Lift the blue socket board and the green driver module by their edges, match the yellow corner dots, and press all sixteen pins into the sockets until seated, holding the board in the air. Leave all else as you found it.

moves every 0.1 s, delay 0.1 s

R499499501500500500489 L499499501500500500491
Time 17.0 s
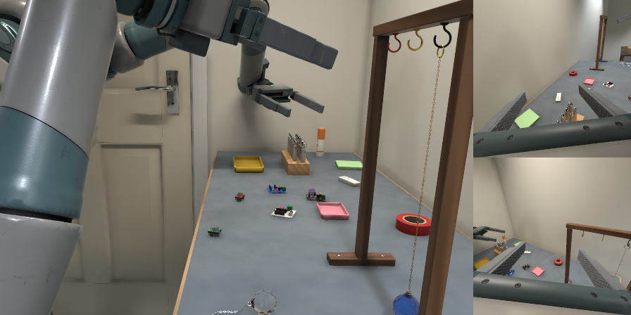C514 R520498377580525555551518416128e451557305 L551535517559526423420501440128e505463504

R496501504499499501500 L497500497e499497501
R493505509497497504490 L494501491501502500486e496490501
R487511516493494508500 L490502482501503501500e495487497
R482517522490491511489 L485504475502505502491e493482494
R478523525488489513500 L482505468503506503500e492482488
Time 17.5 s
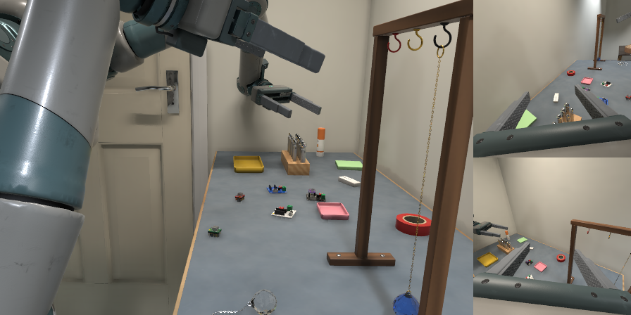C514 R518501381576531556554517418096e451554304 L549535514557527422419501441100e504461504

R477527527487488514489 L481507466504507503491
R476531526486487514500 L480508465504507502500
R477533525485487514490 L480508465504507502491
R478535523485487514500 L480509466504507503500e497500471
R478535522484487513489 L480510466504508503491e494493479
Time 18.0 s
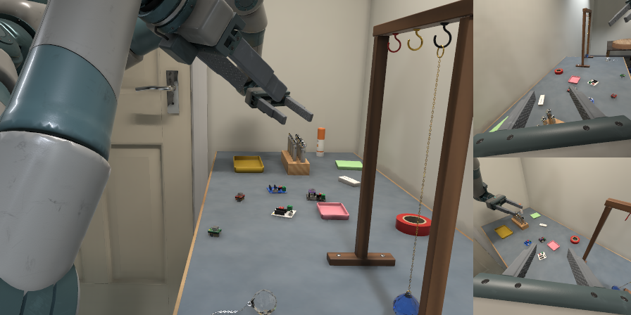C514 R509513391558556559565513425075e457543302 L542538499549533419414501449082e502456495

R479537521484487512500 L481511466504508503500e493491483
R480538520484487512489e521485508 L481511467504508502491e494494480
R481539518483488512500e519483507 L480513467505509502500e495500474
R481540515483488511491e516479504 L480515467505509503500
R482540514483488510500e519483509 L481517468505510503500
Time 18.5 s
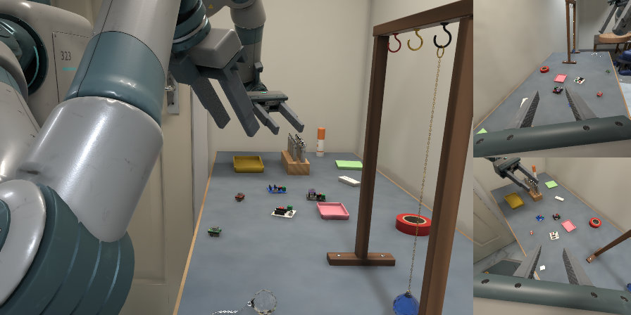C514 R501530399535578552575509435044e466537305 L534544485538540417409501459064e499454486

R484540512483487510500e519483509 L481519470506510503500e495502479
R485540511482487509500e521482511 L482522472506510502500e496500484
R486540510482487509500e521479511 L483524473507511502497e497504482
R487539508482488508500e522478513 L484527476507511502500
R489539506482488507500e523477515 L486530480507511502500
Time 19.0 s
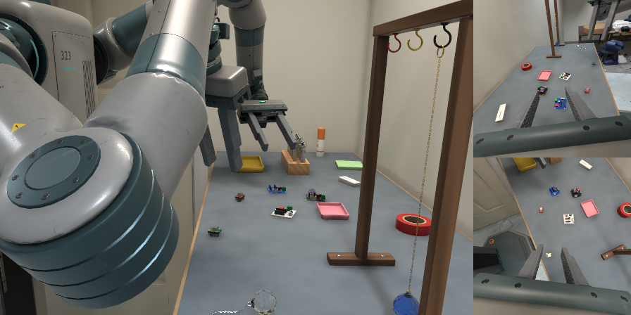C514 R495547404515593534585505448044e475529309 L527553472524549416404501473061e497455476

R490538503481488507500e525480519 L488531485507511502500
R491536502481488506500e526483523 L491529491506510502500e504517490
R493532501482488505500e524485524 L494524496505507501500e504512498
R495528500484490504500e522485523 L496519499503504500500
R496523499488492503500e516486518 L497512500
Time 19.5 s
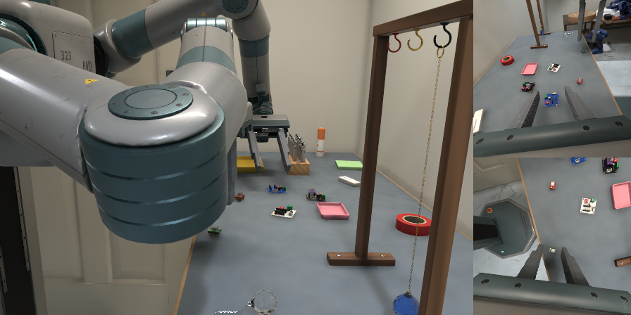C514 R492563405503599510593501463044e485521317 L523565466511556418401500486061e498461470

R497519499492495502500e510490512
R498513500495497501500e506495506
hold
hold
R499500501
